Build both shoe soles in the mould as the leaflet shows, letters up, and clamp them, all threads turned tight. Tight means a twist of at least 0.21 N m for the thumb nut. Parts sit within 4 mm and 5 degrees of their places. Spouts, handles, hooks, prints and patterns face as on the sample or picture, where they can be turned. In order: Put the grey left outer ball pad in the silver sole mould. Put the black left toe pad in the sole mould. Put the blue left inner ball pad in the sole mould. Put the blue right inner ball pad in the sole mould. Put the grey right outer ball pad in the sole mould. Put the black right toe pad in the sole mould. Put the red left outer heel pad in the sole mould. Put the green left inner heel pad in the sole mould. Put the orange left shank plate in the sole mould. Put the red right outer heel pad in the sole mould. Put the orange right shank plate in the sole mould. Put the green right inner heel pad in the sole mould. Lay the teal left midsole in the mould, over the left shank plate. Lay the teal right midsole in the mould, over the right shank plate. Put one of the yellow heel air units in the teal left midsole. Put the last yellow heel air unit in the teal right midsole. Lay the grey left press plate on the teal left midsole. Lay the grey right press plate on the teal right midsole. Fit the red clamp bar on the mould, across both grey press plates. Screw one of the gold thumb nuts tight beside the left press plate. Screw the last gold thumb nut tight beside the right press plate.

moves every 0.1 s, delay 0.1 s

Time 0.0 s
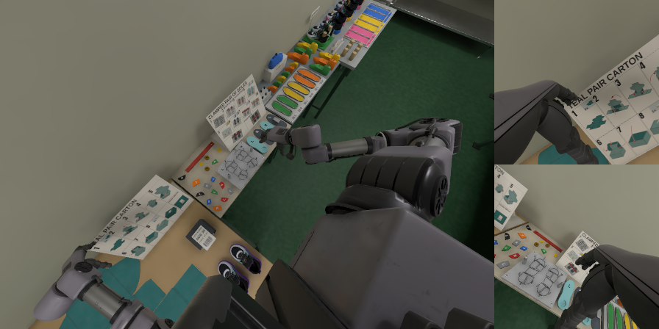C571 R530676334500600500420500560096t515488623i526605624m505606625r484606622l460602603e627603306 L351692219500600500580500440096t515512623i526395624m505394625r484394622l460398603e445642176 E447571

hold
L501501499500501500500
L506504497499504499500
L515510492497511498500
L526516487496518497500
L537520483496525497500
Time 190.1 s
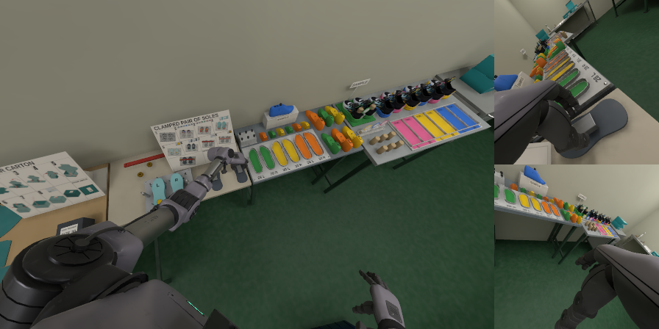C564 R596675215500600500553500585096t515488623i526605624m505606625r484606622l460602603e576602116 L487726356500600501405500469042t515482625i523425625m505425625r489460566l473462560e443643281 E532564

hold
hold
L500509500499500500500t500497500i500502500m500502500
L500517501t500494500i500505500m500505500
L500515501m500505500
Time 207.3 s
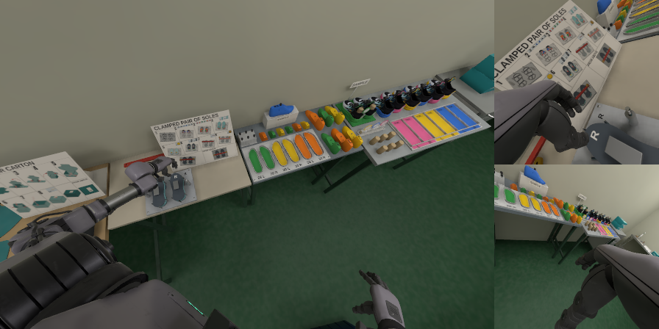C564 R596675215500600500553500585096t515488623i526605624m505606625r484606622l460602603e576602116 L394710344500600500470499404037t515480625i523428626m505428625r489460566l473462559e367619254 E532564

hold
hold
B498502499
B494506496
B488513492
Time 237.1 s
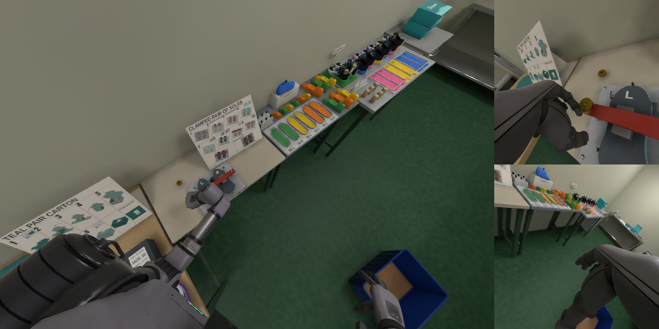C564 R600672216500600500552500586096t515488623i526605624m505606625r484606622l460602603e582600117 L438712302500600500600500499017t515478624i522436624m505455563r488457555l472459551e436651226 E532564

L498498519i501492502
hold
L501500501i500504500
Li500506499
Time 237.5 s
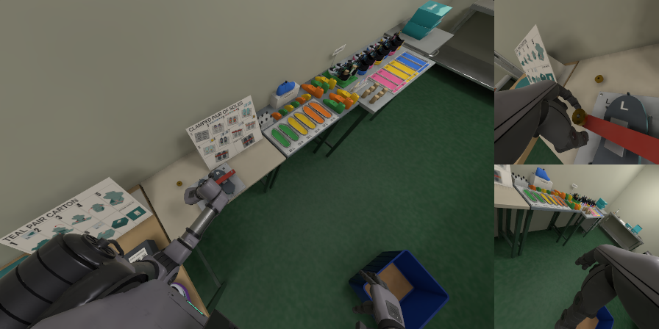C564 R600672216500600500552500586096t515488623i526605624m505606625r484606622l460602603e582600117 L436711307500600500600500499025t515478624i523421626m505455563r488457555l472459551e434651230 E532564

L501500501i500508499
L504500505i499508499
L508500511i499509499
L513499512i499510498
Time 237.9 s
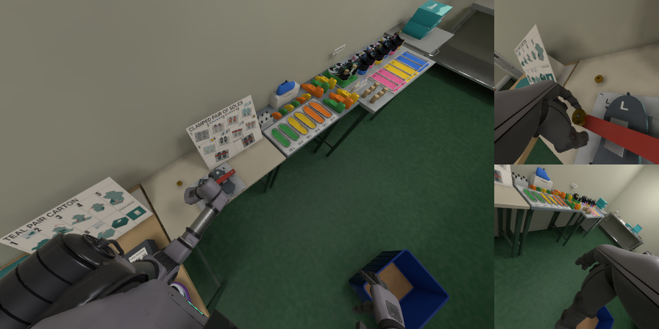C564 R600672216500600500552500586096t515488623i526605624m505606625r484606622l460602603e582600117 L435711307500600500600500498024t515478624i523423626m505455563r488457555l472459551e434651231 E532564

L515500507i499511498
L515500498i499511498
L514501492i499509498
L511501487
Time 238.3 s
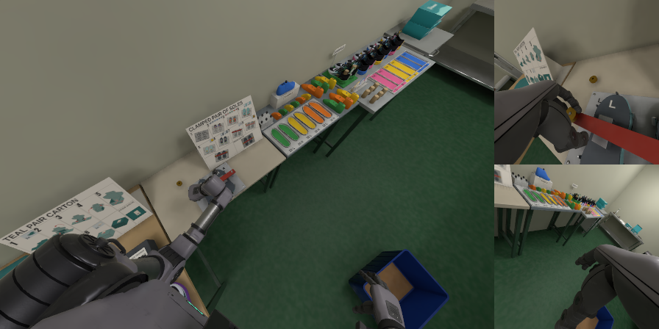C564 R600672216500600500552500586096t515488623i526605624m505606625r484606622l460602603e582600117 L441711311500600500600500498020t515478624i523430625m505455563r488457555l472459551e439652234 E532564

L506501483
L500500483500499500500i500497501m500501503r500501503l500501502
L495500484i501495502
L491500488i501493502r500501502
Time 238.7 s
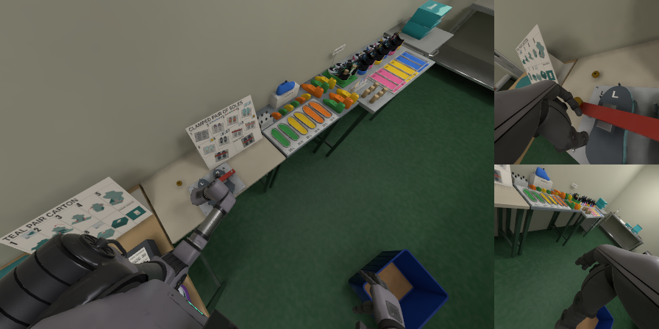C564 R600672216500600500552500586096t515488623i526605624m505606625r484606622l460602603e582600117 L444711306500600500600500498017t515478624i522436623m505455563r488457555l472459551e441651229 E532564

L487501492i501493502
L485501498i501492501
L484501504i501491501
L487501512i501490501
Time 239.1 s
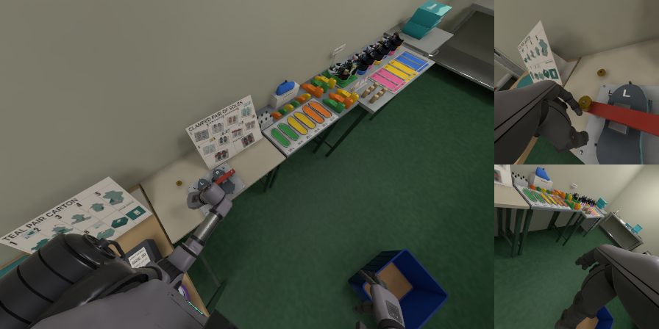C564 R600672216500600500552500586096t515488623i526605624m505606625r484606622l460602603e582600117 L440711301500600500600500499017t515478624i522435625m505456566r488458558l472460553e437651225 E532564

L491500517i501492501
L498499521
L504499521
L509499516i500504500
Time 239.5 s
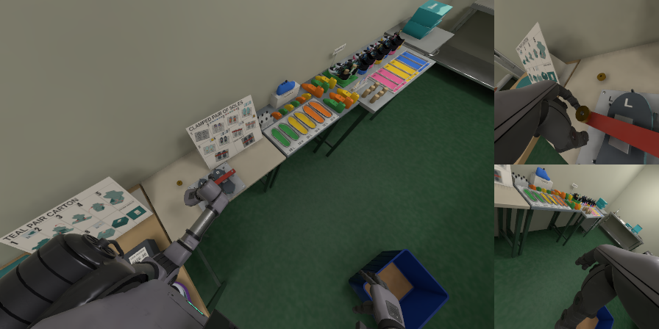C564 R600672216500600500552500586096t515488623i526605624m505606625r484606622l460602603e582600117 L436712306499600500600501499024t515478624i523422626m505456566r488458558l472460553e434651230 E532564

L513500511i500506500
L514500504i499507500
L515501498i499509499
L514501492i499510499
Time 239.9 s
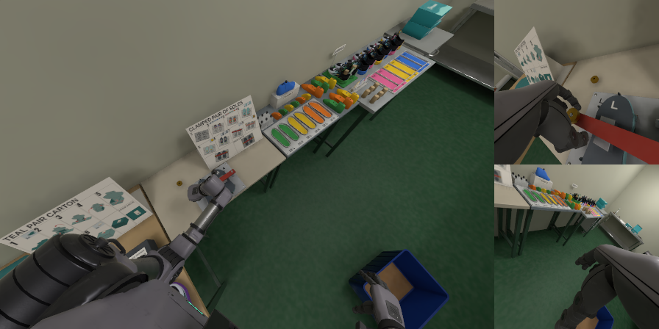C564 R600672216500600500552500586096t515488623i526605624m505606625r484606622l460602603e582600117 L439711311499600500600501499024t515478624i523422626m505456566r488458558l472460553e438652234 E532564

L510501486i499511499
L504501481i499508499
L498501480
L493502482i500499500
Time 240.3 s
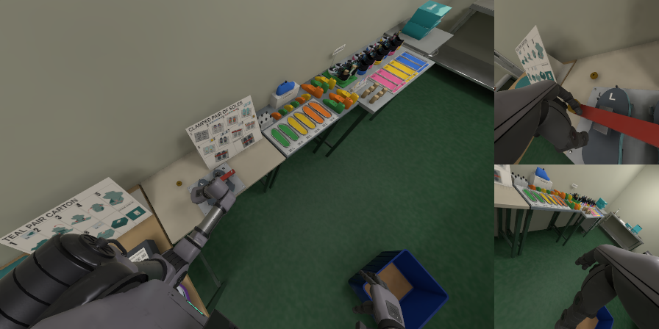C564 R600672216500600500552500586096t515488623i526605624m505606625r484606622l460602603e582600117 L444711307500600501600500499018t515479624i522435625m505456566r488458558l472460553e441651231 E532564

L490501488i500497500
L487500494i501495500
L486500500i501494501
L486500507i501492501
